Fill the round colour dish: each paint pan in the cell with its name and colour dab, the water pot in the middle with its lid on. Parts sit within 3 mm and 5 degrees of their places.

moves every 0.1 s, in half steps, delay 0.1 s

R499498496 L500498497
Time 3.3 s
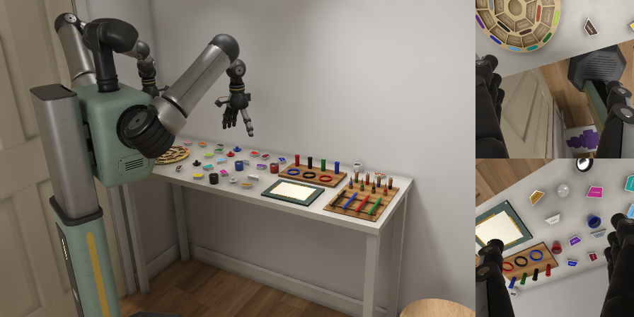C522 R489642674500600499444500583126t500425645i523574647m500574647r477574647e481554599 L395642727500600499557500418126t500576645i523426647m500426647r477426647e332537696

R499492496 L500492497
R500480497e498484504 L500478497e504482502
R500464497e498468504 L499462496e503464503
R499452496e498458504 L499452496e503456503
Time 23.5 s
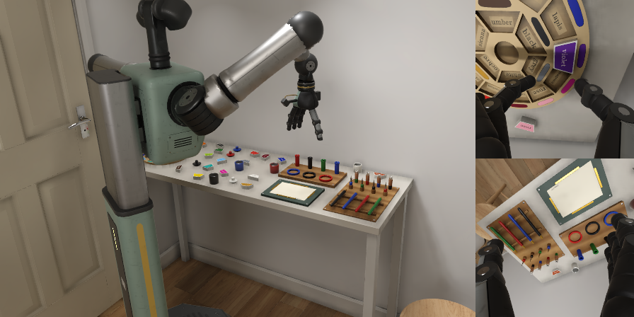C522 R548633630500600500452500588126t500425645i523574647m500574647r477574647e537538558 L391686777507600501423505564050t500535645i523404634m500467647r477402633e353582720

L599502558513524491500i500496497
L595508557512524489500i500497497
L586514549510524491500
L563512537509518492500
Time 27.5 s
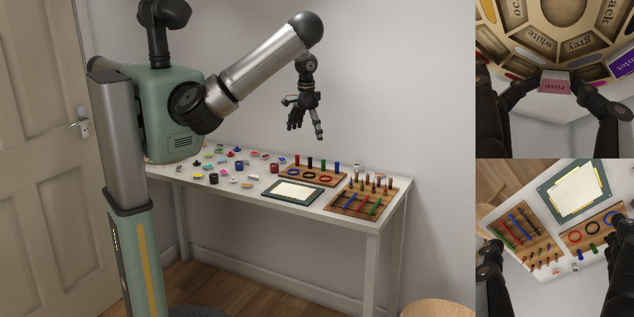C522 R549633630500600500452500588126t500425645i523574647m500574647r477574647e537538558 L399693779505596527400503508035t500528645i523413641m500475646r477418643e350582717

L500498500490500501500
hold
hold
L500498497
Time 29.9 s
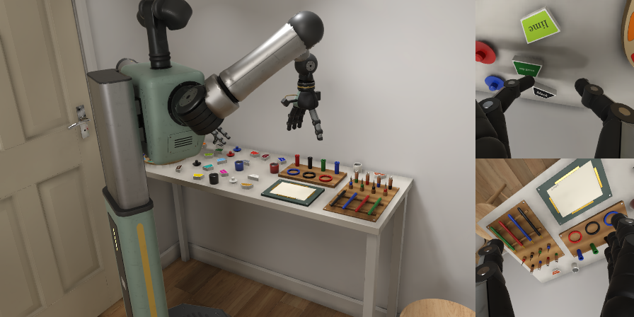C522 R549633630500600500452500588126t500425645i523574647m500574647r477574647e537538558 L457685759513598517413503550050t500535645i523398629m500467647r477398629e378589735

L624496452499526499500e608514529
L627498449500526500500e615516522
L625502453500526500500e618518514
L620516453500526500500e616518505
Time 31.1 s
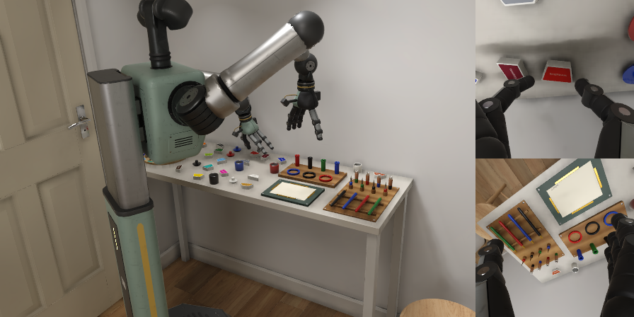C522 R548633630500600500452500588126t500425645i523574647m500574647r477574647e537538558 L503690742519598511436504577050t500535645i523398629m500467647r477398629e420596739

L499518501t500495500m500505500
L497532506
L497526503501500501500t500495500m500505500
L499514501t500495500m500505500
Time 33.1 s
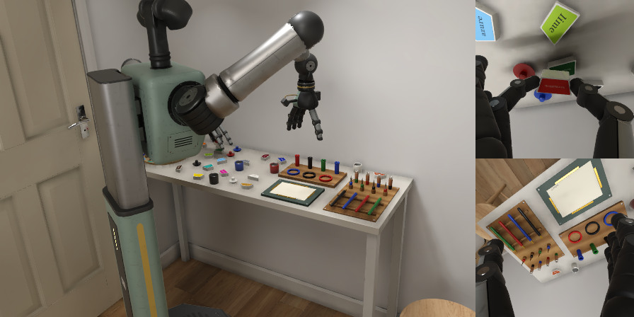C522 R549633630500600500452500588126t500425645i523574647m500574647r477574647e537538558 L454684757519598508448503585036t500527645i523417643m500474647r477411639e373588733

L378498533500508500500r500506504e418484458
L377504534500508500500e426486457
L384514533500508500500e441490462
L394522529500508500500
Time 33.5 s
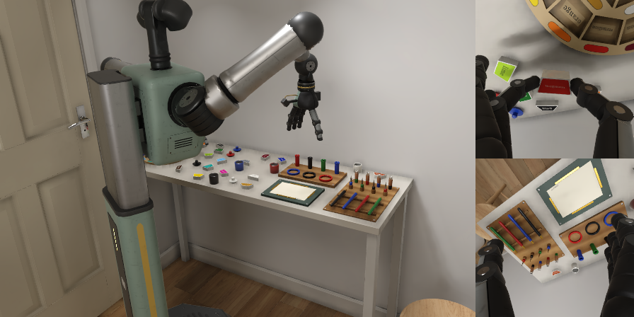C522 R548633630500600500452500588126t500425645i523574647m500574647r477574647e537538558 L428685765519598506453504588036t500528645i523418643m500475646r477417643e356584723

L421522520501508501500m500509498r500500499
L450516513
L478506506
L493500498500500500500r500501500
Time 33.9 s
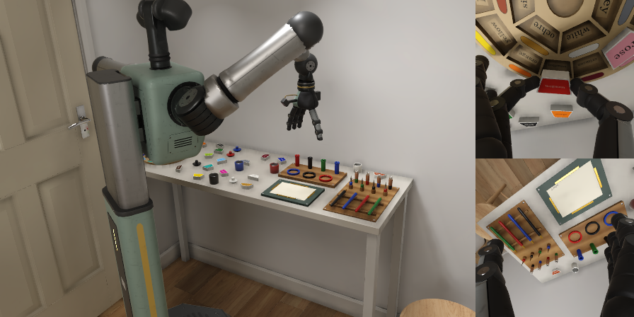C522 R549633630500600500452500588126t500425645i523574647m500574647r477574647e537538558 L416689768519598506457503590036t500528645i523418643m500475647r477417642e353583720

hold
hold
L497508497506502489500
L496518496511504479500
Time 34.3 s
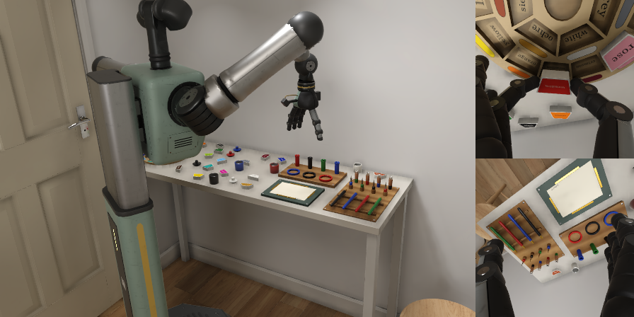C522 R549633630500600500452500588126t500425645i523574647m500574647r477574647e537538558 L416690768522597507457503590036t500528645i523418643m500475647r477418643e351582719

L495516494509502483500
L497508497
L500502497500500503500
L500500497495500507500
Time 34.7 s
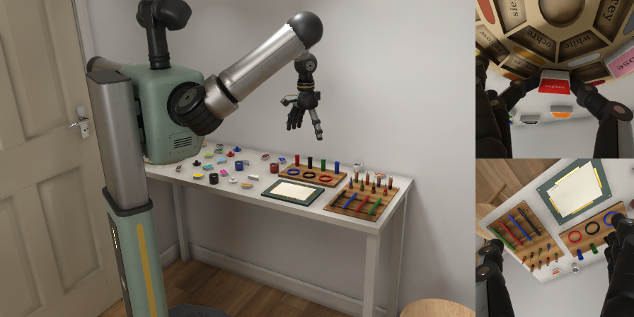C522 R548633630500600500452500588126t500425645i523574647m500574647r477574647e537538558 L415693768528595510458503591036t500528645i523418643m500475647r477418643e349582717

L501500499494500511500
L501500499494500514500
L501498499495500510500
hold
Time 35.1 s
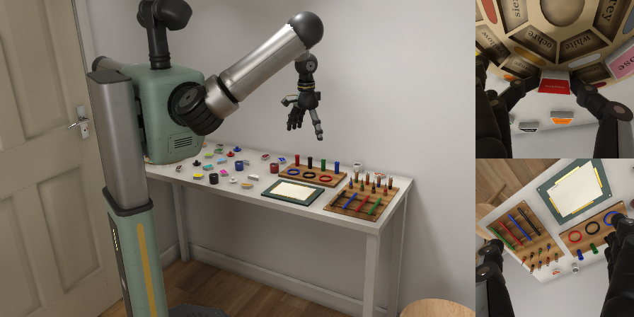C522 R549633630500600500452500588126t500425645i523574647m500574647r477574647e537538558 L415694768521598506458504591036t500528645i523418643m500475647r477418643e353583720

hold
hold
hold
Lt500495499m500507499
L500500497t500498500m500502500
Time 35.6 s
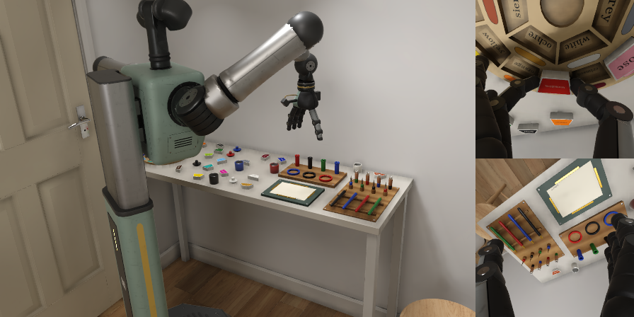C522 R549633630500600500452500588126t500425645i523574647m500574647r477574647e537538558 L415694768520598505458504591036t500528645i523418643m500475647r477418643e353583720

Lt500501500m500499500
hold
Lt500501500
L499494499t500501500m500499500
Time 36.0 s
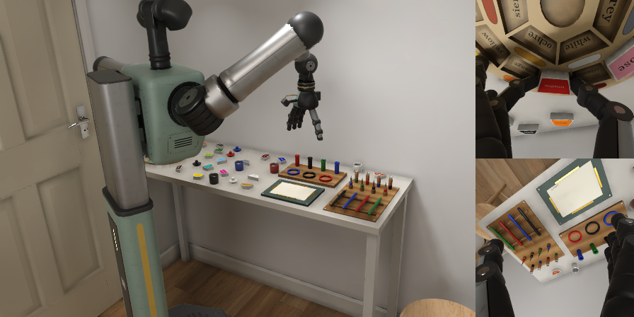C522 R549633630500600500452500588126t500425645i523574647m500574647r477574647e537538558 L415694768520598505458504591039t500529645i523418643m500473647r477418643e353583721

L499482499t500504500m500497500
L502470496501498501500t500506500i500493496m500495500r500493496
L518462487498484504500t500505500i500487492m500495500r500489494
L540460472495466507500i500487491r500488493
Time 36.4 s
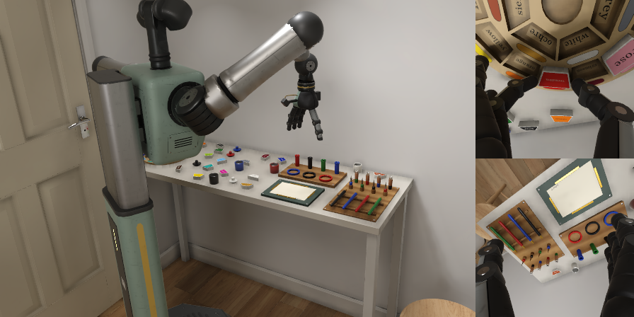C522 R548633630500600500452500588126t500425645i523574647m500574647r477574647e537538558 L416690768519598506456503590045t500532645i523415641m500470647r477415641e352582720

L570470455490448512500i500487491r500487491
L596482442485432516500i500491493r500489492
L608492437482426516500i500494495
L612498433478424515500i500498498
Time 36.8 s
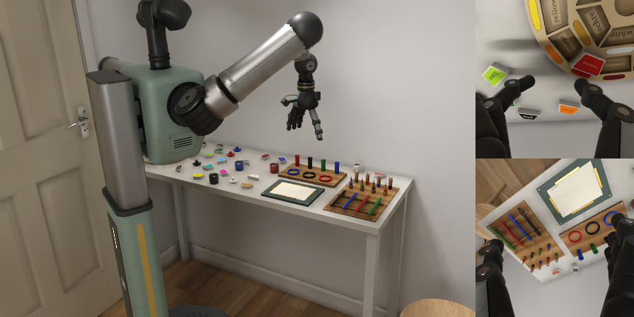C522 R549633630500600500452500588126t500425645i523574647m500574647r477574647e537538558 L432684758508600504423504564049t500534645i523399631m500468647r477400631e366586730

L606500433475424512500i500497497r500499499
L606498433474424507500e602514537
L608496431473422503500
L606496433473422500500r500499499
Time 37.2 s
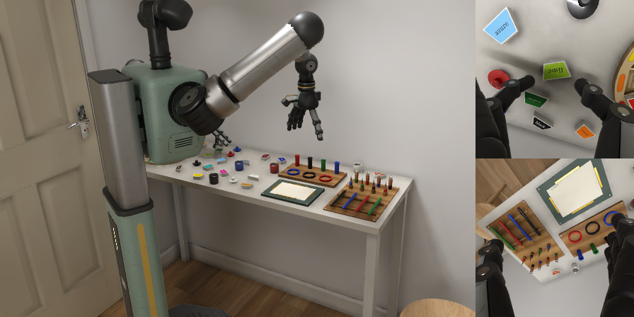C522 R549633630500600500452500588126t500425645i523574647m500574647r477574647e537538558 L456684744502599488401504511049t500534645i523401632m500467647r477398630e388590738

L602504434475424496500
L602506437476426492500
L598514438476426489500
L586522443481428488500
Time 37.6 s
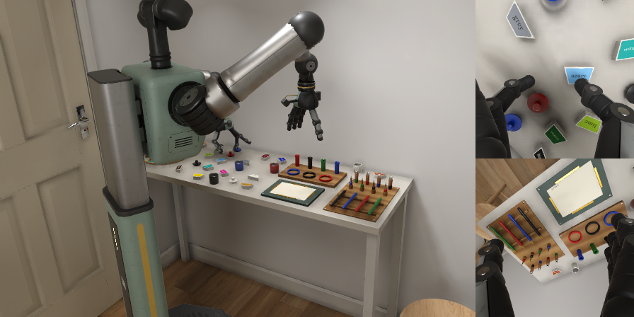C522 R549633630500600500452500588126t500425645i523574647m500574647r477574647e537538558 L479686730516596475411503455049t500534645i523400632m500467647r477397629e398594739

L563522456486444488500
L540514472493462490500
L519506485497478494500
hold
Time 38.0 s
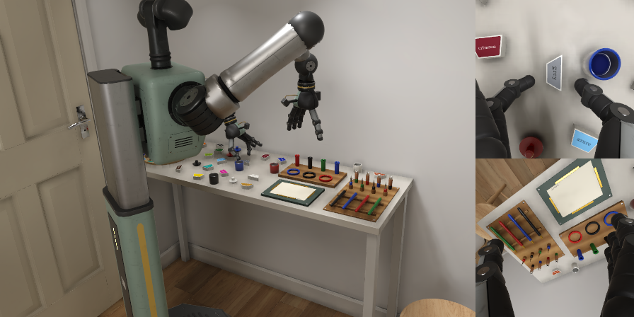C522 R549633630500600500452500588126t500425645i523574647m500574647r477574647e537538558 L492690721532592476433503425049t500534645i523400632m500467647r477397629e399598739

hold
hold
hold
L499498499
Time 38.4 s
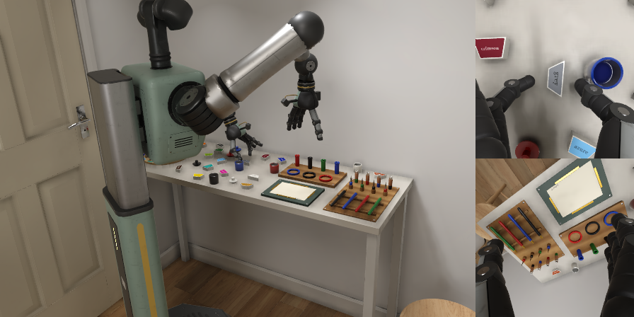C522 R549633630500600500452500588126t500425645i523574647m500574647r477574647e537538558 L492690721532592476434504425049t500534645i523400632m500467647r477397629e398598739

R499496496 L499500499
R499488496e501492504 Le508492500
R499478499e501480504 Le511484501
R499472499e503474506 Le511482501
R499470496e501472504 Le513482499
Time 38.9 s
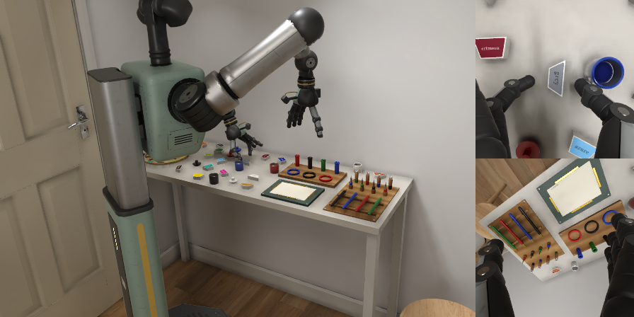C522 R549629630500600500452500588126t500425645i523574647m500574647r477574647e537534558 L492690721532592476434504425049t500534645i523400632m500467647r477397629e399595739

R499470496e501470504 Le513482499
R500472497e501474504 L499498499e510484499
R499480499e501482504 L500496497e508488500
R497490497
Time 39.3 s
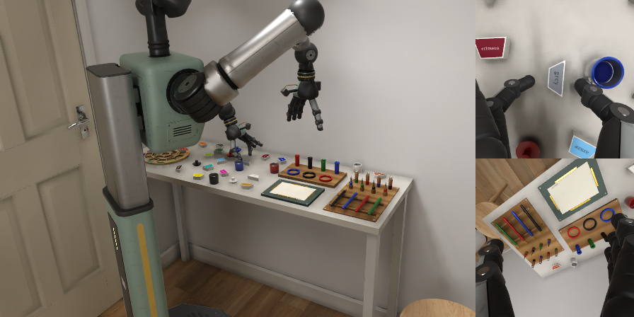C522 R549623630500600500452500588126t500425645i523574647m500574647r477574647e537528558 L492690721532592476434503425049t500534645i523400632m500467647r477397629e401591739

R499496496
hold
hold
hold
L499514499t500497500i500497497m500503500
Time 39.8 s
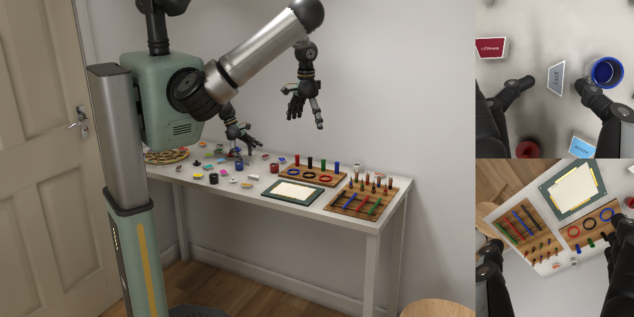C522 R549623630500600500452500588126t500425645i523574647m500574647r477574647e537528558 L492690721532592476434504425049t500534645i523400632m500467647r477397629e401591739

L496530498499502499500t500495500m500505500
L497526497t500495500m500506500
L497516497t500494500m500506500
Lt500494500m500506500
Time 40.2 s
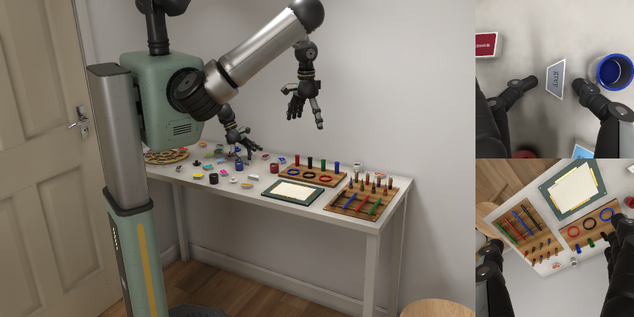C522 R549623630500600500452500588126t500425645i523574647m500574647r477574647e537528558 L492696721533591475434503425039t500530645i523401632m500473647r477397629e402593738

Lt500494500m500506500
Lt500494500m500506500
Lt500494500m500506500
Lt500494500m500506500
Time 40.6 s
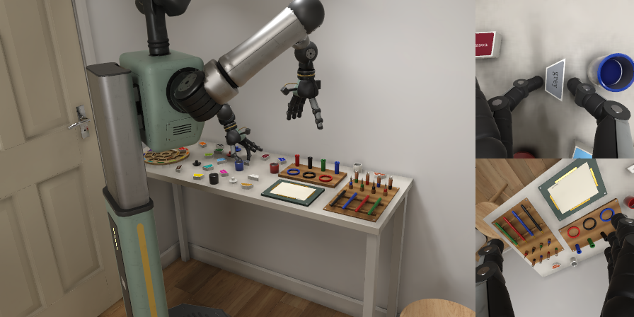C522 R549623630500600500452500588126t500425645i523574647m500574647r477574647e537528558 L492696721533591475434503425026t500523645i523401632m500480647r477397629e402593738

Lt500494500m500506500
Lt500494500m500506500
L499496499t500498499m500504498
L499484499t500495498i500499499m500509496r500504504
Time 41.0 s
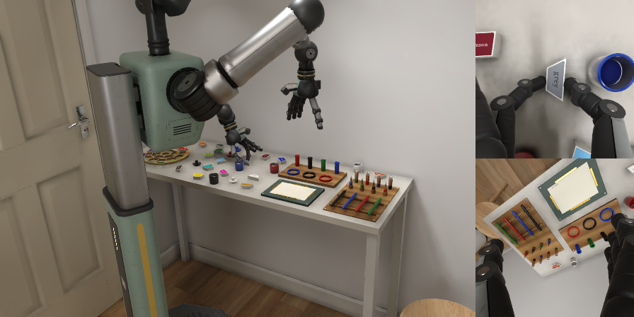C522 R549623630500600500452500588126t500425645i523574647m500574647r477574647e537528558 L492696721533591475434503425020t500520646i523401632m500483648r477397629e402593738

L497470500i500502502r500506505
L481454506t500493498i500504503m500510497r500506505
L457446518i500505503r500506505
L423454535i500504503r500506505
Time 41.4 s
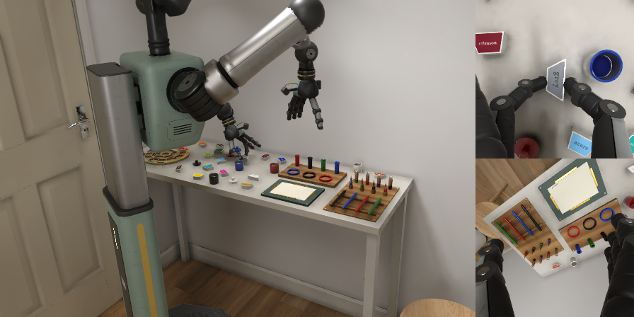C522 R549623630500600500452500588126t500425645i523574647m500574647r477574647e537528558 L488687724533591475434504425019t500519645i523406636m500483647r477403634e395589738

L396472549i500506504r500507505
L386486556500502500500i500507504r500504503
L383494558500508500500i500505503
L384500557500534500500i500504503r500502501
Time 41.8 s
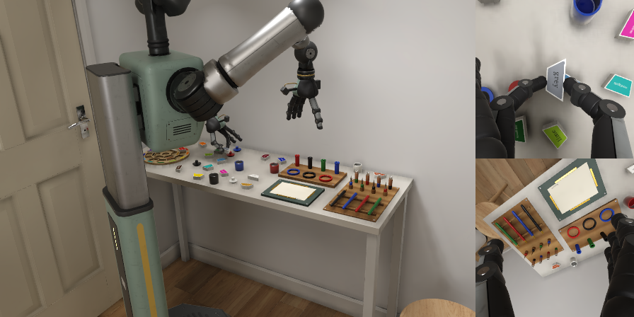C522 R548623630500600500452500588126t500425645i523574647m500574647r477574647e537528558 L464684735533591474432504427019t500519645i523413640m500483647r477409638e377581734

L384500557500562500500i500505503r500501501
L393498555501580501500i500503502r500501501
L400500551501586501500i500500499r500502501
L400500548501588501500i500500499r500500499
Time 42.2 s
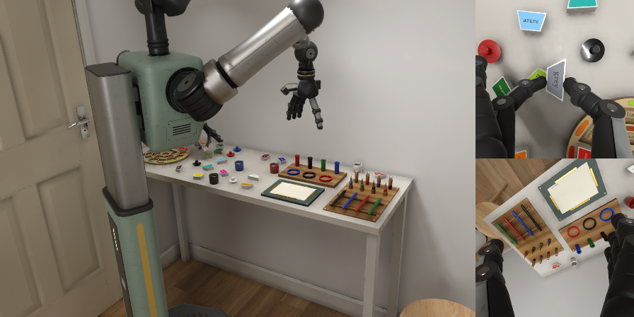C522 R549623630500600500452500588126t500425645i523574647m500574647r477574647e537528558 L440684748515591462404504472019t500519645i523416642m500483647r477410639e377581734

L397500548500592500500e554512521
L405500544501588501500i500502501e553502519
L412500543501582501500e546494512
L416504539503576503500e535494512
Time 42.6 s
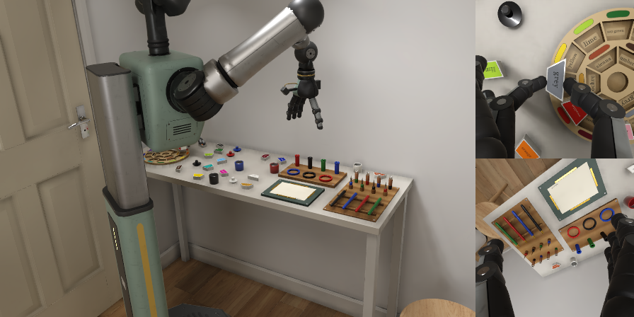C522 R549623630500600500452500588126t500425645i523574647m500574647r477574647e537528558 L418684758490591459407505535019t500519645i523417642m500483647r477414642e385582737

L413510541503582503500e527496508
L403522545503592503500e513498502
L420522537503580503500
L445516526501560501500
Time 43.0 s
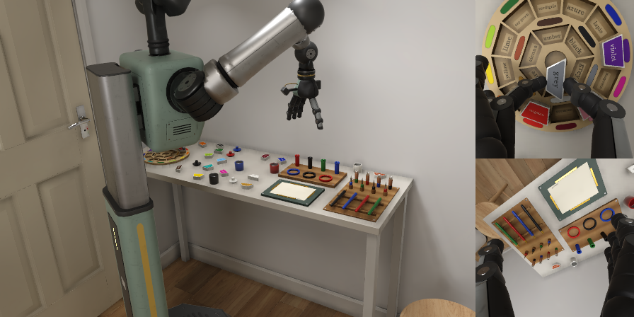C522 R549623630500600500452500588126t500425645i523574647m500574647r477574647e537528558 L399688768468591473443504582019t500519645i523417643m500483647r477414642e386581737

L470508511501534501500
L491502502503514500500
hold
hold
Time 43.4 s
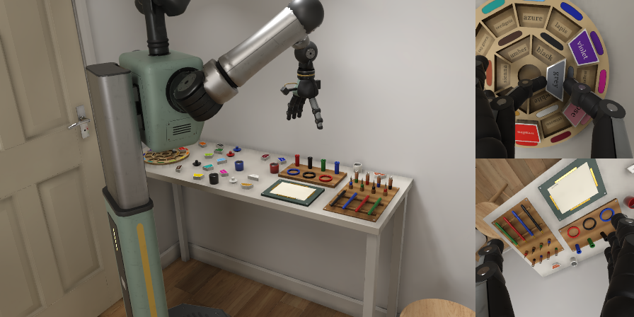C522 R549623630500600500452500588126t500425645i523574647m500574647r477574647e537528558 L395690769464591479457504590019t500519645i523417643m500483647r477414642e385581737

L499502499510498508500
L499508499518500514500
L500510497514500512500
L500508497
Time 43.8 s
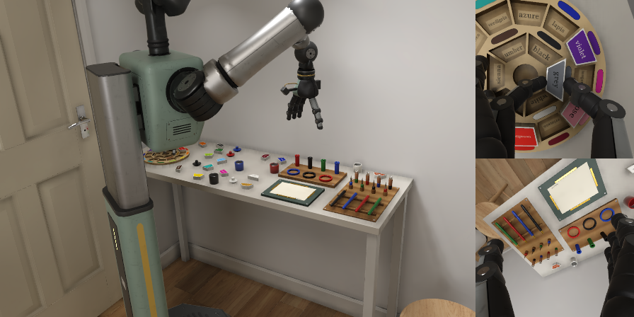C522 R549623630500600500452500588126t500425645i523574647m500574647r477574647e537528558 L395691770458590486457494590019t500519645i523417643m500483647r477413641e386581737

L500504497499500499500
L499504499494500497500
L497506500490500495500
L497504500487500495500
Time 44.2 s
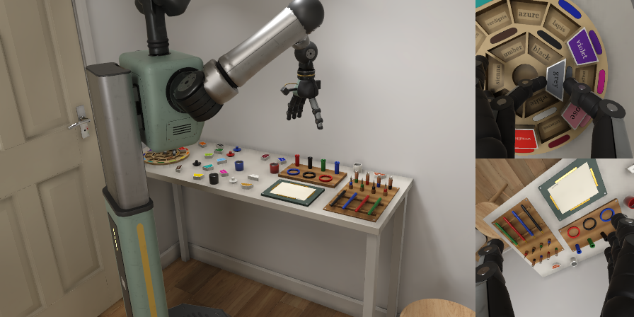C522 R548623630500600500452500588126t500425645i523574647m500574647r477574647e537528558 L395692770460590482457499590019t500519645i523417643m500483647r477413641e387582738

L497500500492500497500
hold
hold
hold
R511518479 L500502497t500497499m500505498r500497498
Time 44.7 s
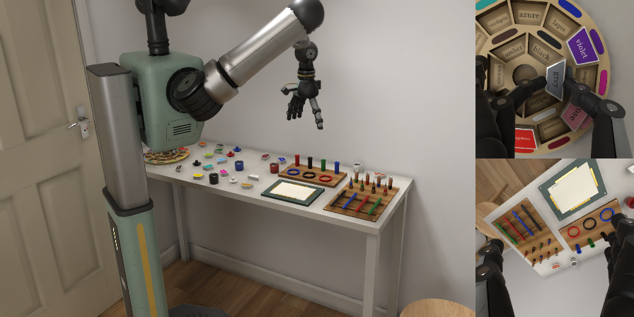C522 R549623630500600500452500588126t500425645i523574647m500574647r477574647e537528558 L395692770462590479457503590018t500519645i523417643m500483647r477414642e389583738

R524538461 Lt500501500m500501500r500499500
R527544456 L500504497m500499500
R523534463
R511520476 Lt500502500
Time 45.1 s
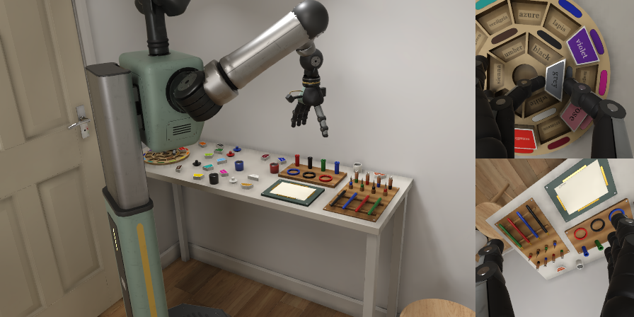C522 R553631623500600500452500588126t500425645i523574647m500574647r477574647e541533552 L395693770461590479457503590021t500519645i523417643m500481648r477414642e389583738

L497500497t500503500i500499499m500499499
L497488497499500499500t500507500i500496498m500495499r500498499
R499498499 L499472496t500512501i500489493m500491499r500491494
L516464485503500494500t500509501i500485491r500488491
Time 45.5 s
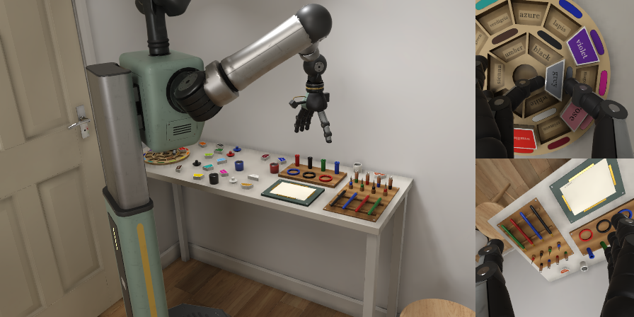C522 R554632621500600500452500588126t500425645i523574647m500574647r477574647e541534552 L395691770462590478457503590027t500523645i523415642m500478647r477412641e388582738

L540462472506500489500t500505500i500486491m500495500
L567470452508500482500i500491493m500499500r500493494
L594480436510500475500i500495496r500493494
L607490430511500474500i500496496r500493494
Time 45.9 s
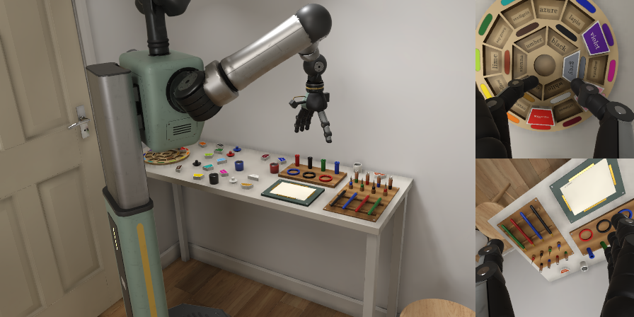C522 R554632621500600500452500588126t500425645i523574647m500574647r477574647e541534551 L406685763471594483458503591039t500529645i523401633m500472647r477403634e377579735

L608494428513502472500i500496496r500496496
L610496427513502469500i500496496r500497497
L610498427513500469500
L608500426511500471500i500496496
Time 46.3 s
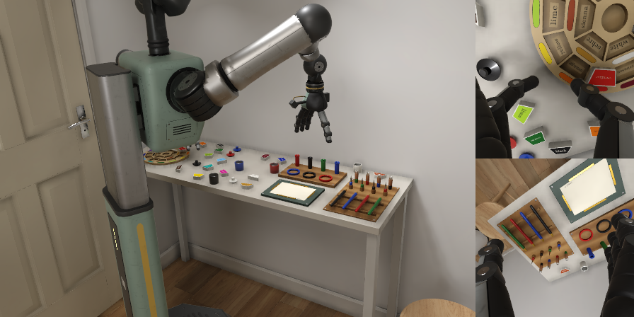C522 R554632621500600500452500588126t500425645i523574647m500574647r477574647e541534551 L431684748492599493459503591039t500529645i523401632m500472647r477398630e374579733

L610504427511502471500
L605514431511502471500
L598524435510500472500e544502519
L572522451508500479500
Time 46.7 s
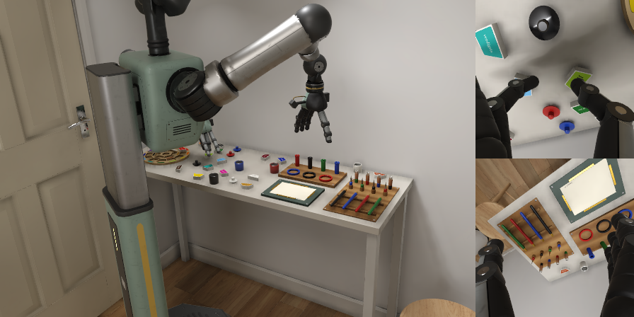C522 R554632621500600500452500588126t500425645i523574647m500574647r477574647e541533552 L454687733513599502460503592039t500529645i523401632m500472647r477398629e381580736

L542514472505500487500
L518508484502500493500
hold
L499498499
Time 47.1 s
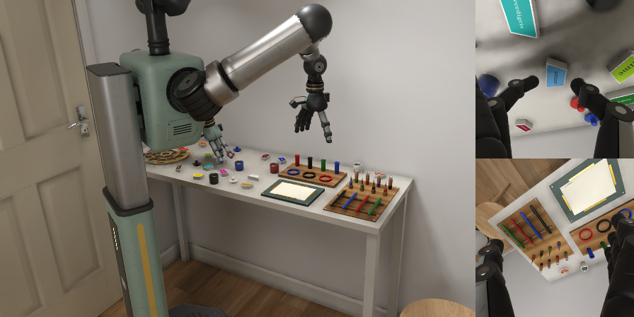C522 R554632621500600500452500588126t500425645i523574647m500574647r477574647e541533552 L463690728521598505460504592039t500529645i523401632m500472647r477398629e385580737

hold
L499502499t500498500i500496497m500502500
L497518500t500495500m500505500
L494532500
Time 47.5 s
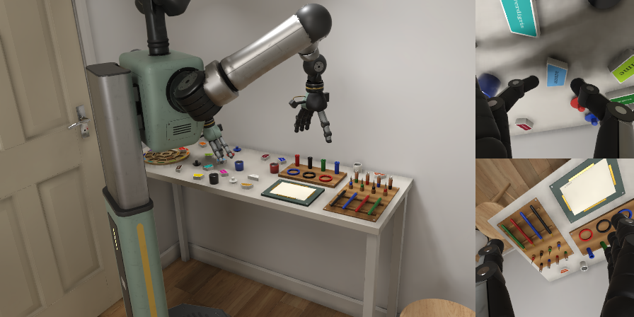C522 R554632621500600500452500588126t500425645i523574647m500574647r477574647e541533552 L463690728521598505460504592038t500529645i523400631m500473646r477398629e385581737

L496526498t500495500m500505500
L499514499t500495500m500505500
Lt500495500m500505500
Lt500495500m500505500
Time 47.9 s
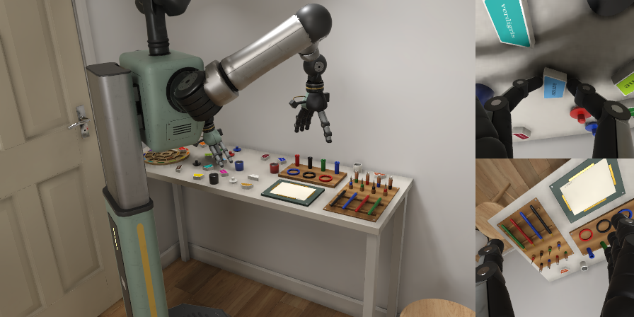C522 R554632621500600500452500588126t500425645i523574647m500574647r477574647e541533552 L462696728521598505460504592027t500523645i523398629m500479647r477398629e387582737

Lt500498499i500501501m500504498r500501501
L500496497t500496498i500504504m500508497r500505505
L500484497i500506505r500506505
L497470500501502501500t500494498i500506505m500509497r500506505
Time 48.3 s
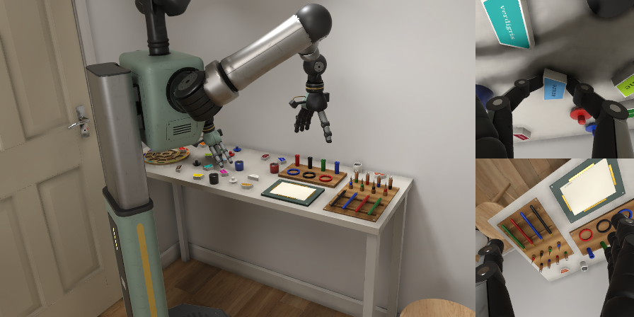C522 R554632621500600500452500588126t500425645i523574647m500574647r477574647e541533552 L462695728521598505460504592025t500523645i523399631m500480646r477400631e386581737

L479454503501514501500i500506505m500509498r500506505
L456446511500526500500i500506505r500506505
L423452522500540500500i500506504r500507505
L395468531500552500500i500503502r500503502
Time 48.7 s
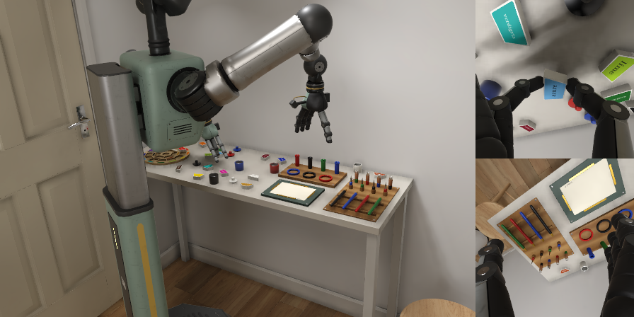C522 R555633621500600500452500588126t500425645i523574647m500574647r477574647e541533552 L456686730521598502474504596025t500522645i523406637m500480647r477406637e371580732

L384484536500558500500
L382496537501560501500i500503502r500502501e420504445
L381500536501560501500e436506450
L384498536501560501500r500503502
